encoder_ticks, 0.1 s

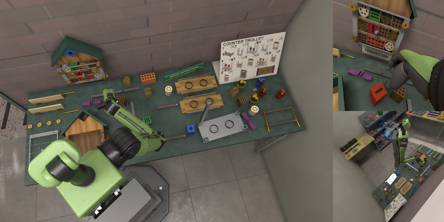R joints -6 24 123 -70 55, 485 -279 149, 33 14 -93, 78 -60 18, 35, tips 11 23 124, 22 72 126, 4 73 125, -10 36 60. Torso joints 747. Base. Camera -203 -139 1381, 28 -26 -92, -69 -72 -1
1975,2323,3445,1254,2678,35,11,23,124,22,72,126,4,73,125,-10,36,60,747,0,0,2048

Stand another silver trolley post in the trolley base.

1992,2327,3417,1246,2649,25,15,32,122,23,66,124,6,69,124,-10,40,65,747,0,0,2048
